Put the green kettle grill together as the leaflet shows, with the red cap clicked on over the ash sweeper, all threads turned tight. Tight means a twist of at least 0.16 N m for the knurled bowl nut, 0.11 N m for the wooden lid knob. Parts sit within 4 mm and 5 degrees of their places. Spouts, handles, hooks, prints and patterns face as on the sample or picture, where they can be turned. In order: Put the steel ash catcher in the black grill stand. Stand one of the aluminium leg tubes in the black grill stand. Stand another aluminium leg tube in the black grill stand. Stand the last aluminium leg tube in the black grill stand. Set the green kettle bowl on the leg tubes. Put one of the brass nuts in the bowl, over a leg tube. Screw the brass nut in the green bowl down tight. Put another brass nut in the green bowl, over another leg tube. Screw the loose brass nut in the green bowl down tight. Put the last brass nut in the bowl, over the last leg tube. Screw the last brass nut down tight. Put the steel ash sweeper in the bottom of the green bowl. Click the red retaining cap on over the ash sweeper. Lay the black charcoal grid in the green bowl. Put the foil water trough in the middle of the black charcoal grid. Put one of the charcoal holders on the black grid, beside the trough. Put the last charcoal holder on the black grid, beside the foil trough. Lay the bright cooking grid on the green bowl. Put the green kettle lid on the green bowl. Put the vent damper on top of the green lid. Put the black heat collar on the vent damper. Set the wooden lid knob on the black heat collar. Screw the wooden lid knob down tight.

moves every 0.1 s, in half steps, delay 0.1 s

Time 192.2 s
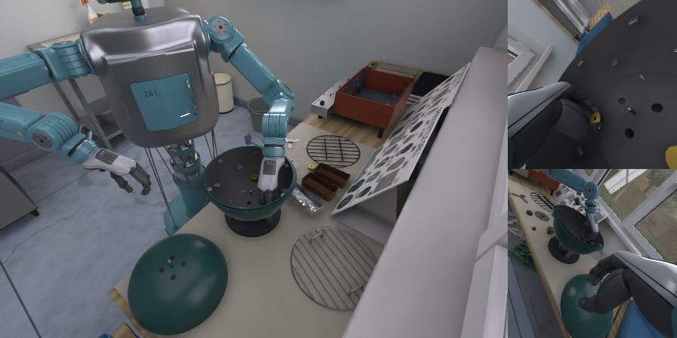C542 R416619368510599498598490481033t515523624i523571625m507571625e319559390 L504645376506600497539500592017t516467624i524435625m506435625e519607469

L500502500505616497500t500489496m500507497
L498500498505604497500i498508498m500507498
L498500500504562499500m500506498
L498500502502522500500i499506498
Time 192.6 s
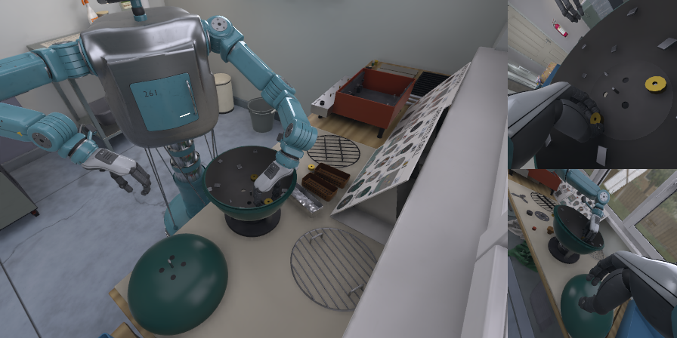C542 R416619368510599498598490481033t515523624i523571625m507571625e319559390 L504645375505600496588497548017t515469624i524437625m506436624e515599455

L498498502500504500500t501489497i499505499m500504499
Lt502487496m500505498
Lt502488497
L498500500502504498500t501494498i500503499m500502499
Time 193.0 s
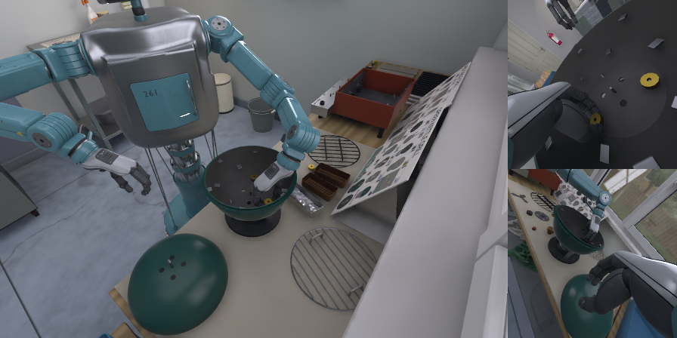C542 R416619368510599498598490481033t515523624i523571625m507571625e319559390 L504645375505600496589498546018t515469624i524437625m506436624e515598455

L498500500502510498500t499500500i500500499m500499500
L498500500500506500500t500501500i500499500
L498500500500492500500t500501500i500498500m500498500
L502496502498456500500t500502500i500497500m500498500
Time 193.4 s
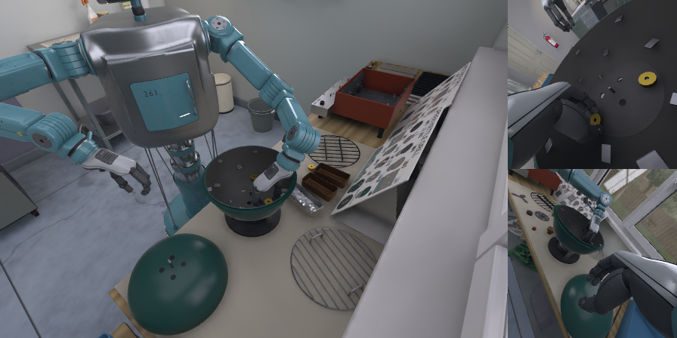C542 R416619369510599498598490481033t515523624i523571625m507571625e319559390 L504645375505600496590497544021t514471624i524435625m506435625e515598454

L503494503497416503500t500503500i500496500m500496500
L503490505495394503500m500497500
L498488502493390506500
L494490501493390506500
